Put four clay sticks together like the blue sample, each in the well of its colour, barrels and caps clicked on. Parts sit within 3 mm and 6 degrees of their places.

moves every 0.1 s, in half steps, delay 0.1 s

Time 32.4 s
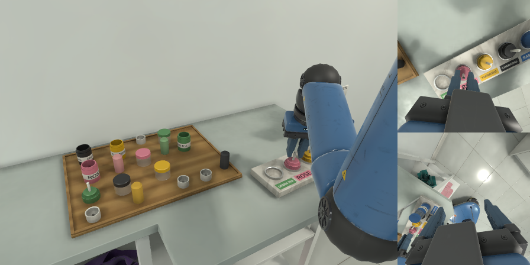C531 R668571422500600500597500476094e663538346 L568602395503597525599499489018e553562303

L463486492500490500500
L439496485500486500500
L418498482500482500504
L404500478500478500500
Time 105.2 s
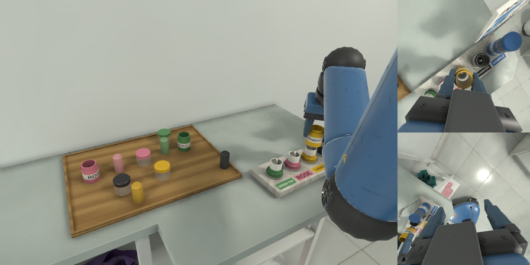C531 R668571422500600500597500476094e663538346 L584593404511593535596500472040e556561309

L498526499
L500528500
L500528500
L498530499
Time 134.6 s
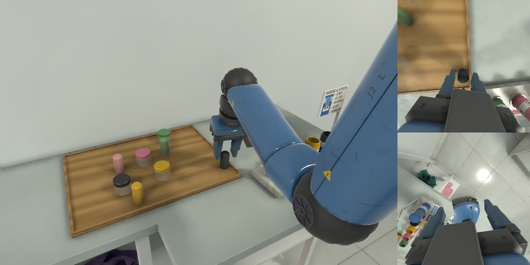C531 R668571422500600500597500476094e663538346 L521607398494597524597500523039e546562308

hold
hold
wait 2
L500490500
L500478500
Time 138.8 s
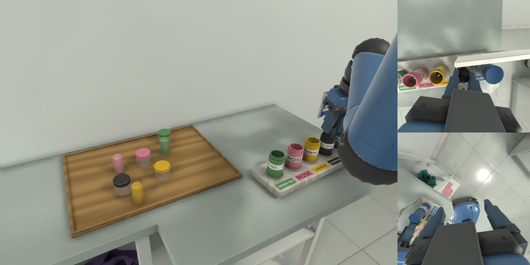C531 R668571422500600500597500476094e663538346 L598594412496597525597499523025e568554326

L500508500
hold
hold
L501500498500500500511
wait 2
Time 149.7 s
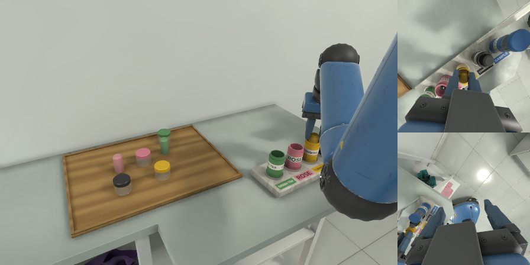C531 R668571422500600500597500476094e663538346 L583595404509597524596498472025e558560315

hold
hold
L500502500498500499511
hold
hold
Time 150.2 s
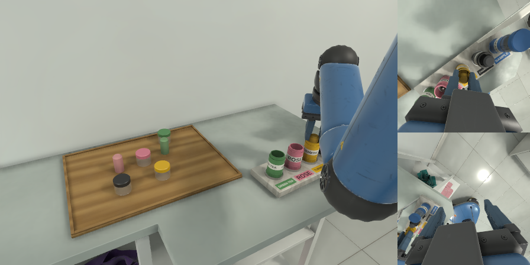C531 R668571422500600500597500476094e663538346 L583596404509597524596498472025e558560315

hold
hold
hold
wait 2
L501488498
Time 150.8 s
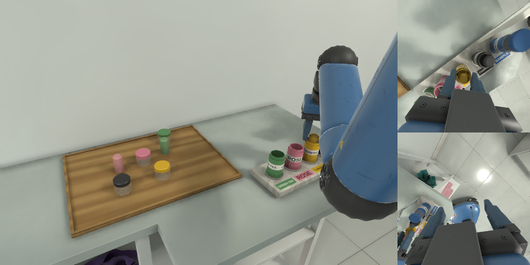C531 R668571422500600500597500476094e663538346 L583596404509597523596497472036e558560315

L498478499
L494472499
L487470499500498500500
L469482498500494500500
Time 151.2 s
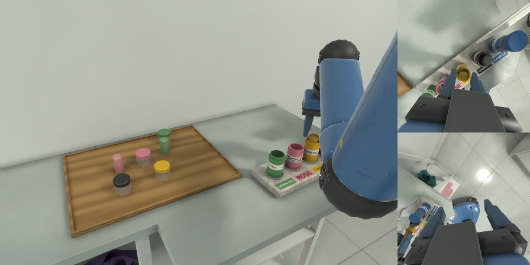C531 R668571422500600500597500476094e663538346 L583591404509597523596497472036e558559316

L447496495500488500500
L423504492500482500500
L405504493499480502503
L396504492499478502500
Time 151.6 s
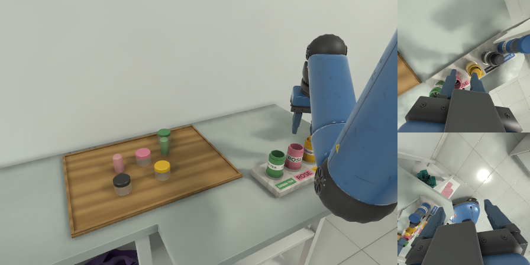C531 R668571422500600500597500476094e663538346 L572590403507597524598497481036e555560314

L392506490501476503500
L389506491502476501500
L389506491500476500500
L389506491499476502500
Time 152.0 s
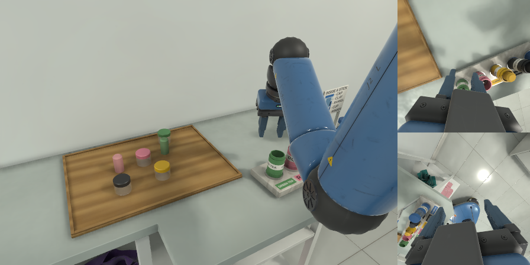C531 R668571422500600500597500476094e663538346 L548591401503597525600498498039e550561311

L389506491499474502500
L389504491501474503500
L391504492501476503500
L391506492499476502500
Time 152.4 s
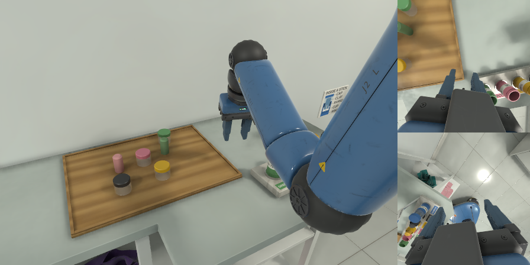C531 R668571422500600500597500476094e663538346 L524593399498597525599498517039e545561311

L389506491499476502500
L390504489499476502500
L389504491499476502500
L389506491499476502500
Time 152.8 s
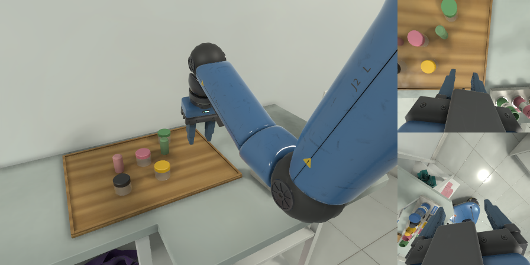C531 R668571422500600500597500476094e663538346 L497594397492597523593499536039e536558316

L390504489501476503500
L392504490501476503500
L392504490499476502500
L394504491500476500500
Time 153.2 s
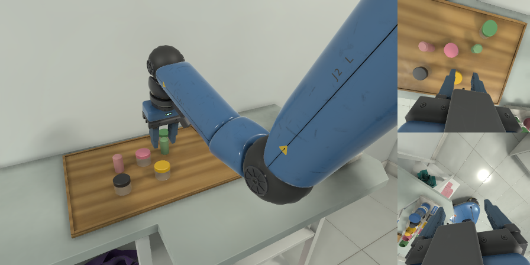C531 R668571422500600500597500476094e663538346 L472596395488597521585499553039e526554321

L400504492500476500500
L416506492499480502500
L432508493501486503500
L453512493501490503500
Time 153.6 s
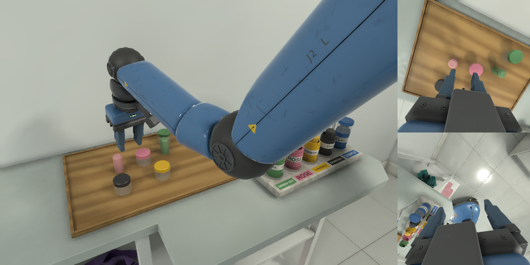C531 R668571422500600500597500476094e663538346 L454597393485597519576499565039e518550325

L470514496499492502500
L487512499
L497508501
hold
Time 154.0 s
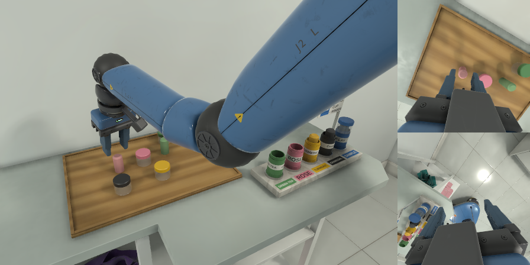C531 R668571422500600500597500476094e663538346 L446600393483597517572500569039e514547327

hold
hold
L500510500
L498520499
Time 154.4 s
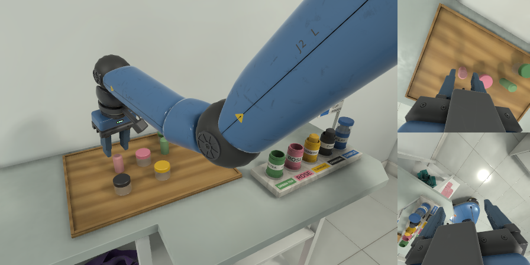C531 R668571422500600500597500476094e663538346 L446601393483597518572500569039e514547327

L498524499
L500522500
L500518500
L501512498
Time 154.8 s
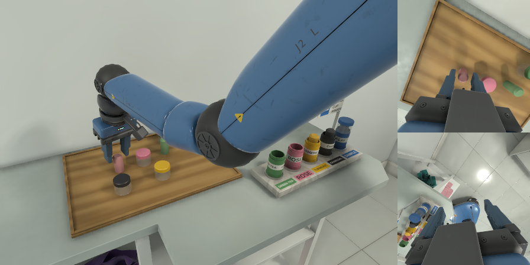C531 R668571422500600500597500476094e663538346 L446606393483597517572500569039e514547327

L501506498
hold
hold
L500500500501500498484
hold
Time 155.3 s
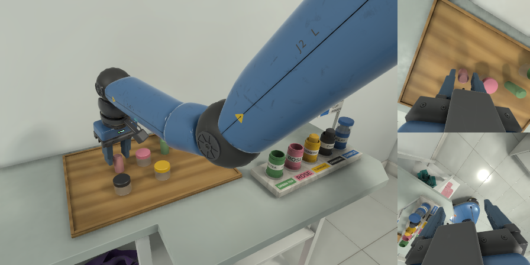C531 R668571422500600500597500476094e663538346 L446607393483597518572500569039e514547327

hold
hold
hold
L500498500
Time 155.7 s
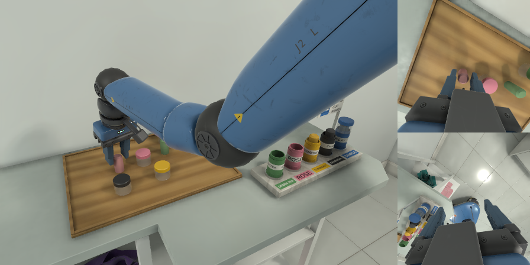C531 R668571422500600500597500476094e663538346 L446607393484597518572500569025e513547327

hold
hold
L500488500
L501476498
L505458499499502502500
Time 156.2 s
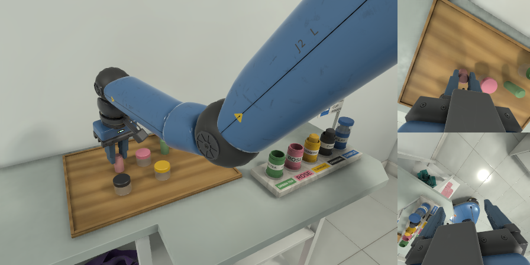C531 R668571422500600500597500476094e663538346 L446606393484597518572500569025e513547327

L514444499500504500500
L537440501500508500500
L559448502500512500500
L580464503500516500500
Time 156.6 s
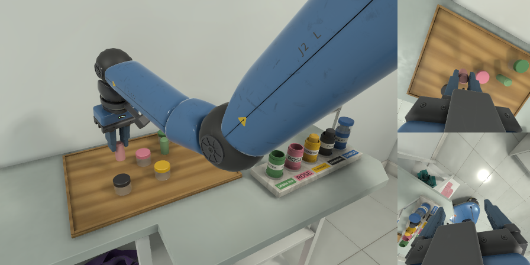C531 R668571422500600500597500476094e663538346 L450595393484597518575500567025e516549326

L594478502500518500500
L605486504500522500500
L607488503500522500500
L610490502500522500500
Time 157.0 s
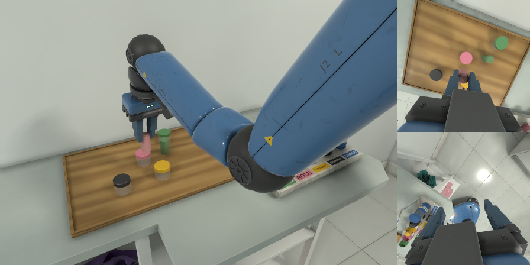C531 R668571422500600500597500476094e663538346 L473589393486597521584500554025e529556319

L612490503499524497500
L610488502499524497500
L609488504500522500500
L611490505500522500500
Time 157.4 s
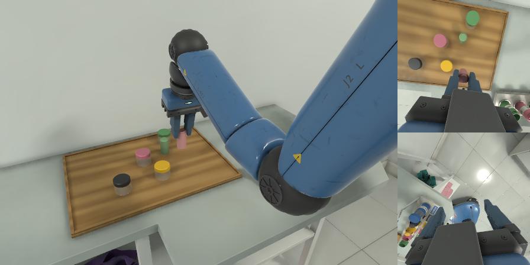C531 R668571422500600500597500476094e663538346 L497586394490597523592500539025e539559314

L612490503501524498500
L610488502499524497500
L610488502498522499500
L610488502500522500500
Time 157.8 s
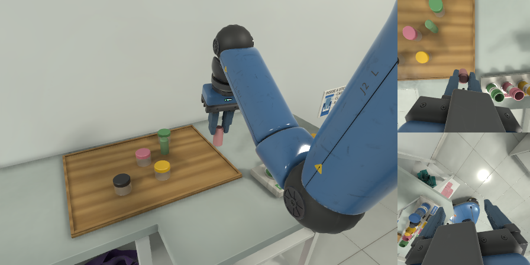C531 R668571422500600500597500476094e663538346 L518584394494597524597500524025e544561311

L610490502501524498500
L611490505501524498500
L609488504498522499500
L607488503498522499500
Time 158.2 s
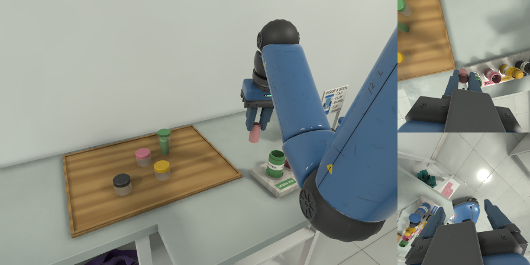C531 R668571422500600500597500476094e663538346 L545582394498597525600501505025e551561309

L600490503501520498500
L584498503501518498500
L564506501501514498500
L537518501
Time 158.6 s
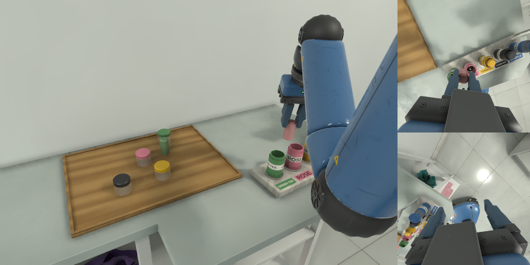C531 R668571422500600500597500476094e663538346 L563580395501597525600501492025e554561310

L516524500
L504520500498502499500
L500510500
L500504500
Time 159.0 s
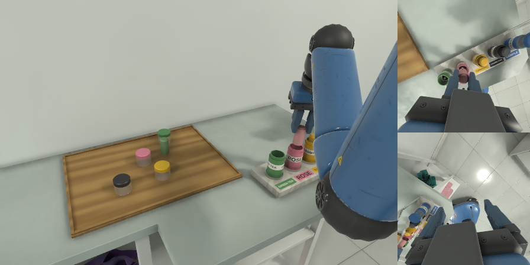C531 R668571422500600500597500476094e663538346 L569585395503597524599500488025e554561309

hold
hold
hold
L500504500501500498500
L500510500
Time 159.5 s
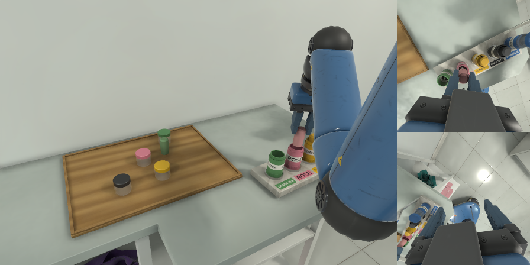C531 R668571422500600500597500476094e663538346 L569585395503597524599500488025e554561309

L500516500
L500518500
L498518499
L498518499
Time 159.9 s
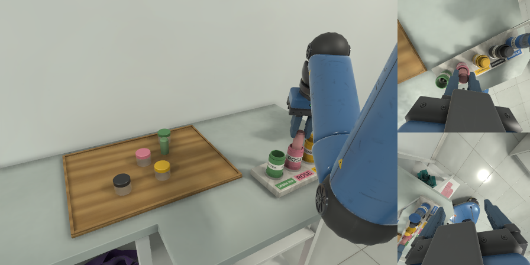C531 R668571422500600500597500476094e663538346 L569588395504597524599499488025e554562308

L500520500
L500520500
L500518500
L501518498
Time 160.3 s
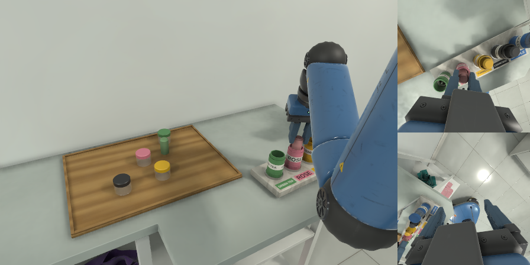C531 R668571422500600500597500476094e663538346 L569593395504597524599499488025e554562306

L501512498
L500508500
hold
hold
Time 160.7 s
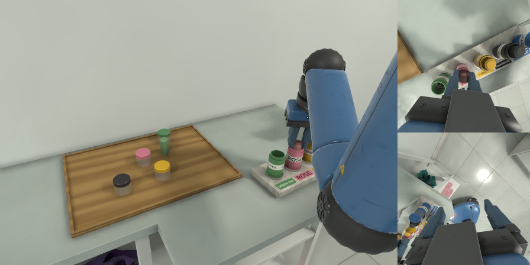C531 R668571422500600500597500476094e663538346 L569596395504597525599499488025e554562305

L498502499498500499511
hold
L500502500500500500500
hold
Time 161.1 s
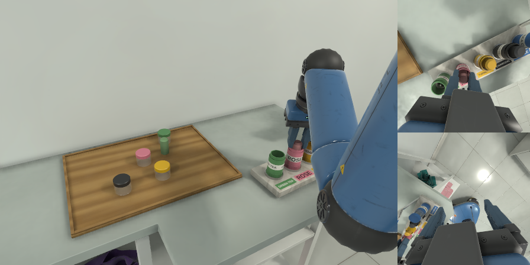C531 R668571422500600500597500476094e663538346 L569596395504597524599499488025e554562305

hold
hold
L501498498
hold
hold
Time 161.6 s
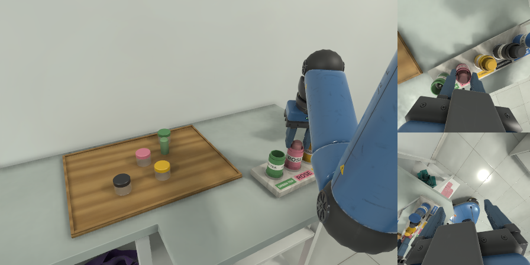C531 R668571422500600500597500476094e663538346 L569596395504597524599499488036e554562305

hold
L500490500
L498478499
L497466501
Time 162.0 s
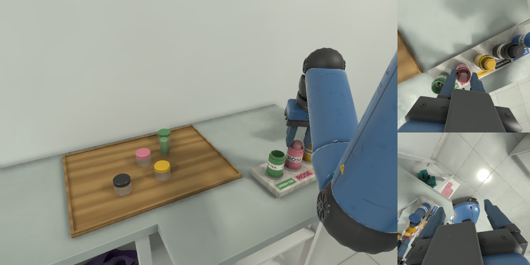C531 R668571422500600500597500476094e663538346 L569595395504597524599499488036e554562305

L492464502500498500500
L478476506500494500500
L460492509500492500500
L439502513500488500500
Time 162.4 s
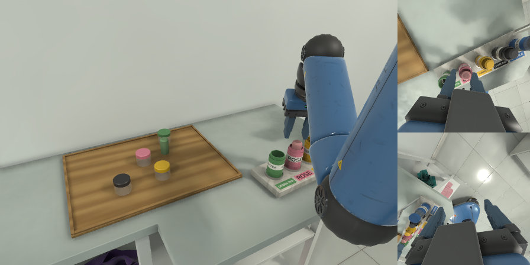C531 R668571422500600500597500476094e663538346 L564589396503597525600499492036e553562308

L421506516500482500503
L405508519500478500500
L397510521500478500500
L396510522501478503500
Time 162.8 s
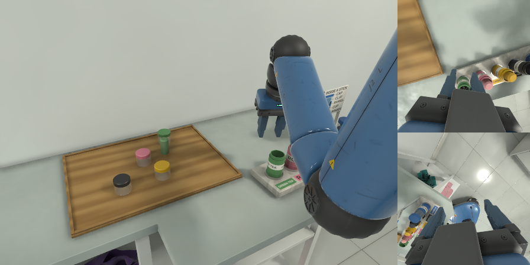C531 R668571422500600500597500476094e663538346 L544591400500597525600498507039e549561311

L394508523501476503500
L394508523499476502500
L395508521499478502500
L395508521501478503500
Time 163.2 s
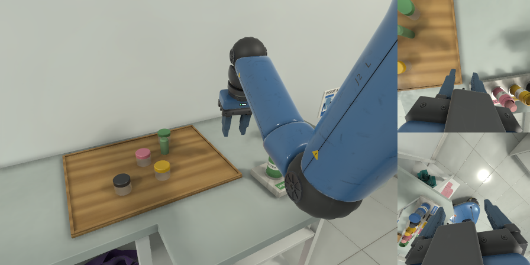C531 R668571422500600500597500476094e663538346 L521593406495597524597499524039e544559318

L395508521502476501500
L395510521502476501500
L396510522499478502500
L400508520499478502500
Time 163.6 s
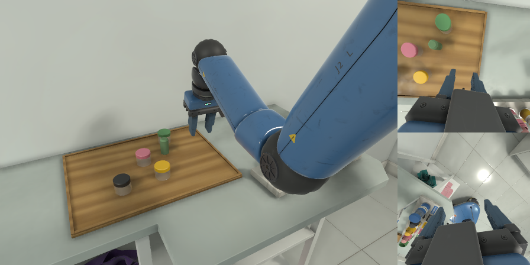C531 R668571422500600500597500476094e663538346 L501595410491597523592499539039e537556323

L405506519501478503500
L421508516502482501500
L438510515500486500500
L457514510499490502500
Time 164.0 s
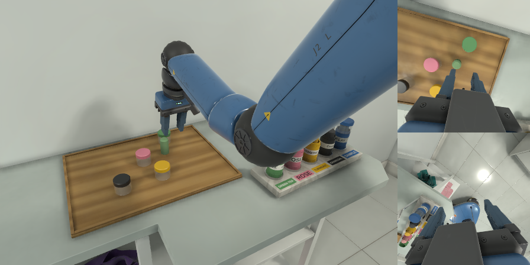C531 R668571422500600500597500476094e663538346 L481597414488597521585499552039e528550331

L474516505
L487512502502498501500
L497506501
hold
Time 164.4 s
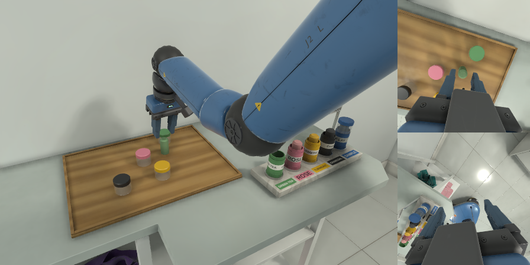C531 R668571422500600500597500476094e663538346 L476600415486597521583500555039e525548334

hold
L500500500
hold
hold
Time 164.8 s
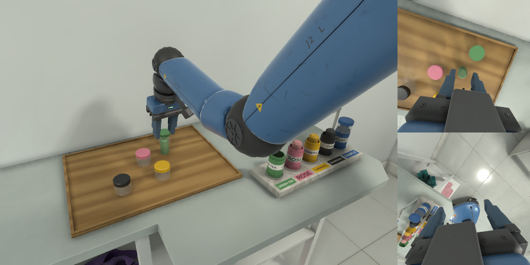C531 R668571422500600500597500476094e663538346 L476601415486597521583500555039e525548334

L497508501
L497518501
L497524501
L498524499
